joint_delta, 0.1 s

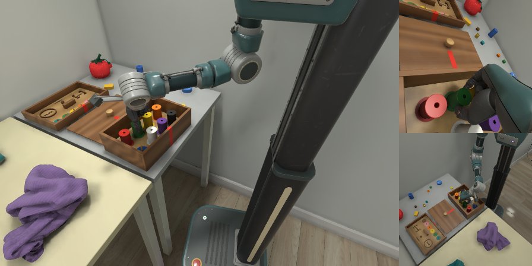R joints -2 9 -34 96 -31 -92 94, 398 -110 66, 0 0 -100, 50 -87 0, 22, tips 15 21 124, 15 71 126, 6 45 64, -10 42 58, -22 42 52. Torso joints 902. Base. Camera 86 416 550, 12 -73 -67, -98 -18 3

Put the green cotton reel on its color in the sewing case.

R500500500500500500500505t500496500i500504500m500500499r500501499l500500500 B500500500
